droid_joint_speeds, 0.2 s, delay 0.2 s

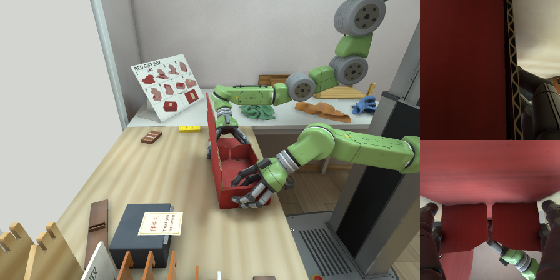R joints 11 -6 59 35 93 -122 -146, 516 -89 810, 0 79 -62, -100 0 1, 126, tips 18 -78 145, 18 78 145, -18 78 144, -18 -78 144. L joints -13 -45 63 80 3 -59 -57, 537 136 819, 75 0 -66, -1 100 0, 23, tips 19 17 147, 18 -22 147, -18 -15 147, -18 17 146. Torso joints 660. Base. Camera 662 552 1258, -9 -85 -51, -99 12 -1

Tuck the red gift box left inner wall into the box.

[0.00, 0.00, 0.00, 0.00, 0.00, 0.00, 0.00, 0.00, 0.000, 0.000, 0.000, 0.000, 0.000, 0.000, 0.000, -0.006, -0.002, 0.000, 0.000, 0.000, 0.04, -0.02, 0.02, 0.01, 0.08, -0.03, -0.04, 1.00, -0.001, -0.057, -0.039, 0.000, 0.080, -0.054, 0.000, 0.079, -0.065, 0.000, -0.082, -0.059, 0.000, 0.000, 0.000, 0.00]
